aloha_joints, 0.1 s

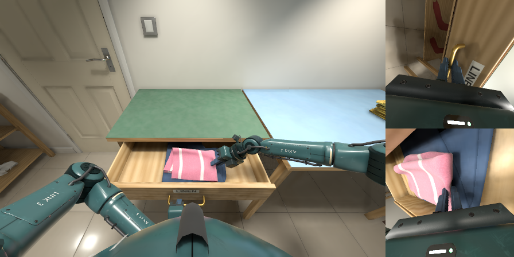R joints 70 44 -102 93 -83 33 34, 475 -102 56, 14 58 -80, 10 -81 -57, 9. L joints 55 16 -126 118 -6 -104 33, 312 53 22, 78 1 -62, 62 1 78, 10. Torso joints 327. Base. Head 0 41. Camera 113 0 593, 75 0 -66, 0 -100 0
[0.956, 0.278, -2.193, 2.067, -0.110, -1.810, 0.580, 0.09, 1.230, 0.775, -1.780, 1.629, -1.441, 0.584, 0.601, 0.08, 0.327, 0.000, 0.000, 0.000, -0.002, 0.721]

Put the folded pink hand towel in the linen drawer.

[0.947, 0.274, -2.192, 2.066, -0.106, -1.804, 0.585, 0.00, 1.222, 0.783, -1.778, 1.621, -1.434, 0.587, 0.580, 0.04, 0.327, 0.000, 0.000, 0.000, -0.002, 0.721]
